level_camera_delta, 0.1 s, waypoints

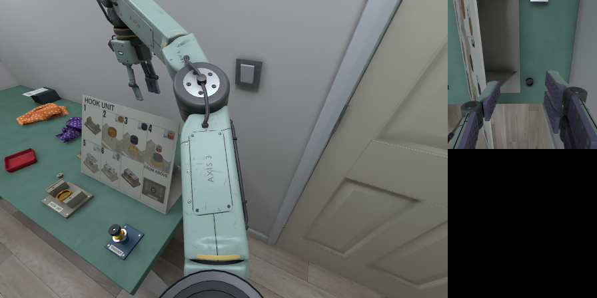R -254 235 548, 0 100 0, 44 0 90, 52. Base. Head -10 42. Camera 1336, 0 66 75, 100 0 0

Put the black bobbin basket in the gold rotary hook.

R565588511500501500500 B501500500
